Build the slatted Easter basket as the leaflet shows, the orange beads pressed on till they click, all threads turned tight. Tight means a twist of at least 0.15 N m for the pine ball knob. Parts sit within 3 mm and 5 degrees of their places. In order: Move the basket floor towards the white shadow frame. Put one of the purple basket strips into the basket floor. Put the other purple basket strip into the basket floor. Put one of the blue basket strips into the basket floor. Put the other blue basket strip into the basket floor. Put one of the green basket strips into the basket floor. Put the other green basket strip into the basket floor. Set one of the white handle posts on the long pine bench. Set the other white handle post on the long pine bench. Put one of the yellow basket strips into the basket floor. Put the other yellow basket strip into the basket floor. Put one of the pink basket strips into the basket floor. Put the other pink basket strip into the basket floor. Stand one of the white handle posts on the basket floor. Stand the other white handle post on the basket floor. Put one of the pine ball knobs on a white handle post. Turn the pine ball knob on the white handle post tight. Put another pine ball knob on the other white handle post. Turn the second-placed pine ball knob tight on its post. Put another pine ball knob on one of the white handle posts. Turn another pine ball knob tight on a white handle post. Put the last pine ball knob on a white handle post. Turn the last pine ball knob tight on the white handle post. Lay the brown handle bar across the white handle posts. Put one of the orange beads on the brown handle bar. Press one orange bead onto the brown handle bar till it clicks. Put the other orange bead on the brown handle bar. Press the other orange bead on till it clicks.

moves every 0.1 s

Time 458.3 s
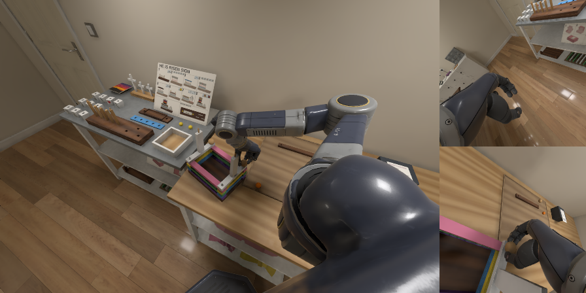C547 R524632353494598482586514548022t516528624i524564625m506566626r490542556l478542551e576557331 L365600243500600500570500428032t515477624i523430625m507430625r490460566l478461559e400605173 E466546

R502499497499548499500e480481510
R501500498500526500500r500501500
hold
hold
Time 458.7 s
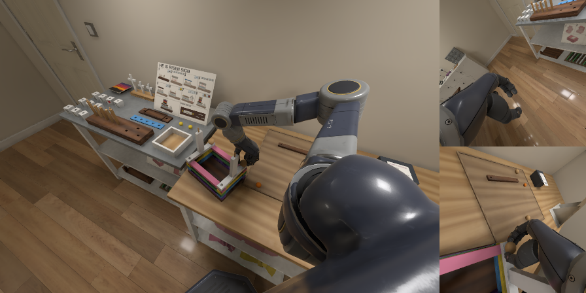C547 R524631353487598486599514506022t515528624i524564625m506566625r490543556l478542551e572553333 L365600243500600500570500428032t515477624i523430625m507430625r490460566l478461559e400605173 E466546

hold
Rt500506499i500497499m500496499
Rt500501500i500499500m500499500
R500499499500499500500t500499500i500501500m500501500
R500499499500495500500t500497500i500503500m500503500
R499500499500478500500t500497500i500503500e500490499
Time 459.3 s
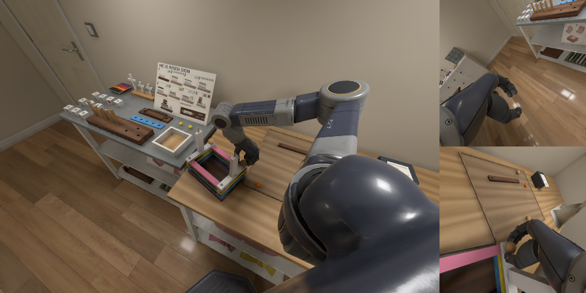C547 R524631353488598485599514510026t515526624i524565626m506568626r490543556l478542551e571552333 L365600243500600500570500428032t515477624i523430625m507430625r490460566l478461559e400605173 E466546

R499500499500461500500
R499499499501452500500t500499500i500503500r500499501l500499501e507485493
R499499499501449500500r500498503l501498503
R500499499500449500500r500498503e519485485
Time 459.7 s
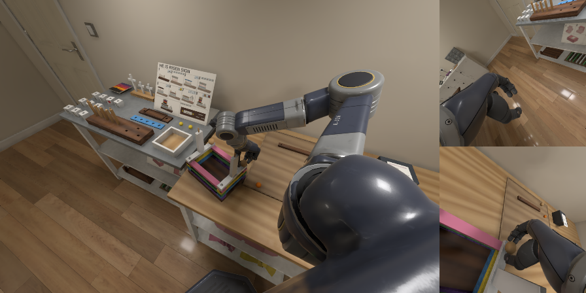C547 R524632353498598481577514562030t515524624i524568626m506569626r490542557l478542551e575546330 L365600243500600500570500428032t515477624i523430625m507430625r490460566l478461559e400605173 E466546

R500500498500450501500r500498503l501498503e527498480
R500500498500450501500r500498503l501498503
R500499498500450501500m500500499r500498503l501498503
R500499499501452501500r500500502l500500502e526489471
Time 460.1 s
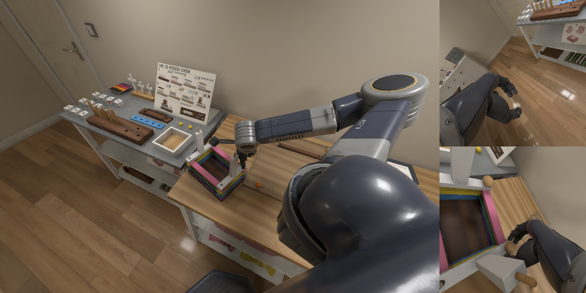C547 R524632353511598484512515598030t515524624i524569626m506569626r490540561l479539555e587544320 L365600243500600500570500428032t515477624i523430625m507430625r490460566l478461559e400605173 E466546

R500500498500455501500r500500502l500500502e523496472
R501499498500460500500r500500502e522500474
R501499499500464501500r500500502l500500502
R501500499500467501500r500500502e509496485
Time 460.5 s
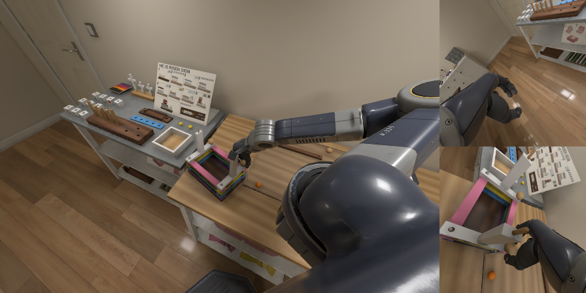C546 R524632352519598495443515581030t515524624i524569626m506569625r490539564l479538558e595541310 L365600243500600500570500428032t515477624i523430625m507430625r490460566l478461559e400605174 E466546

R501500499499469501500e507499489
R501499500497471502500r500501501l500500501
R502499500497473502500r500501501
R502500500497473502500e510529495
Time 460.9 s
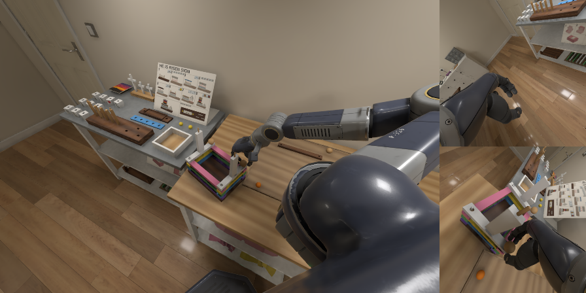C546 R524632353518598500414515549030t515524624i524569626m506569625r490540565l478539559e598542306 L365600243500600500570500428032t515477624i523430625m507430625r490460566l478461559e400605174 E466546

R501500501493469502500e511554499
R502500501489464502500e501557508
R501499500490468503500
R499499499495482502500
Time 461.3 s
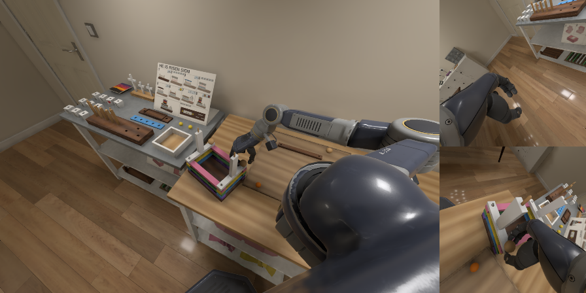C546 R524632353515599496401515507031t515524624i524570626m506569625r490540566l478539559e599562308 L365600243500600500570500428032t515477624i523430625m507430625r490460566l478461559e399605174 E466546

Ri499499500
hold
hold
hold
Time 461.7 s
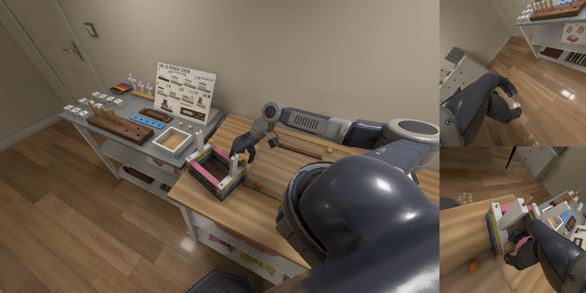C546 R524631353514599495401514497030t515524624i523569626m506569625r490540566l478539559e599562309 L365600243500600500570500428032t515477624i523430625m507430625r490460566l478461559e400605174 E466546

R501500500
R501501501
hold
hold
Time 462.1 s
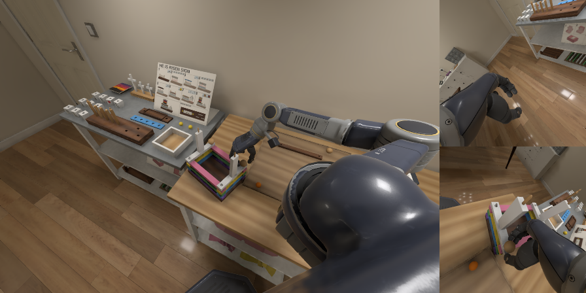C546 R524632353514599495401514497030t515524624i523569626m506569625r490540566l478539559e599563309 L365600243500600500570500428032t515477624i523430625m507430625r490460566l478461559e400605174 E466546

Ri501500499
hold
Rt500503500i500497500m500498500
R500499497t500505500i500496500m500496500
R500499495499500499500t500505500i500501500m500496500
Rt500505500m500499500
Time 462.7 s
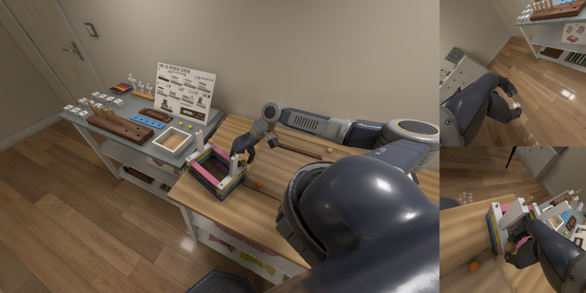C547 R524632352515599495401515497025t515527625i524567625m506567625r490540566l478539559e599562309 L365600243500600500570500428032t515477624i523430625m507430625r490460566l478461559e400605173 E466546

R500500497500501500500t501503499i500498500m500498499
Rt501506498i499494499m500496498r500500498l501501498
R500499498501501500500t502510497i499492499m500494498r500500497
R500499498504512499500l501501497e506492492
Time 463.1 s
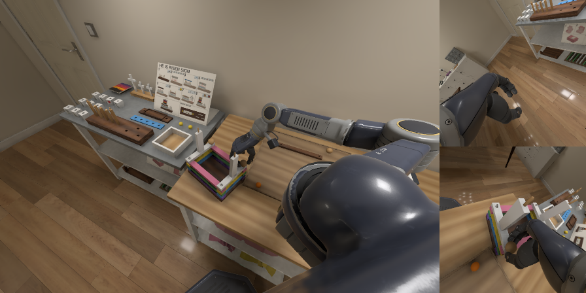C547 R524632352515599495401515498023t515528624i524565625m506567625r490540564l479539558e599562309 L365600243500600500570500428032t515477624i523430625m507430625r490460566l478461559e400605173 E466546

R500499498508527498500t502510497m500494498r500500497e507477487
R500499498511533498500r500500497l500500498e503461489
R500499498509532498500r500500497l500500498e496455497
R500499498505530499500t501510498r500500497l500500498
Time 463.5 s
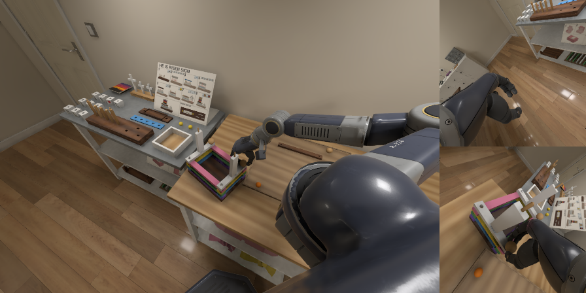C546 R524632352518598500411516542022t515529624i524565625m506567625r490540561l479540555e600548305 L365600243500600500570500428032t515477624i523430625m507430625r490460566l478461559e400605174 E466546

R500499499504529499500
R500499499503530499500t501509498m500493498r500501497l500501498
R500499499502534499500e495507511
R500499500501538499500
